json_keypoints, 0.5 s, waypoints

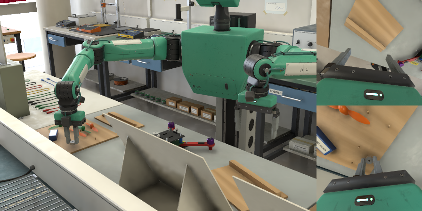R 725 -311 37, 0 0 -100, -41 91 0, 24. L 565 383 171, 0 0 -100, -3 -100 0, 110. Base. Camera 1688 825 680, -76 -56 -33, -58 81 -4
{"right": {"points": [725.2, -311.0, 156.7, 734.1, -331.2, 36.8, 716.0, -291.4, 36.7]}, "left": {"points": [564.5, 382.5, 290.8, 562.3, 318.0, 170.6, 566.7, 447.9, 171.1]}, "base": [0.0, 0.0, 0.000]}

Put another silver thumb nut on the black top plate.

{"right": {"points": [702.3, -273.5, 228.5, 710.0, -280.8, 108.6, 695.2, -266.9, 108.5]}, "left": {"points": [564.4, 382.7, 290.8, 562.2, 318.2, 170.5, 566.6, 448.2, 171.0]}}
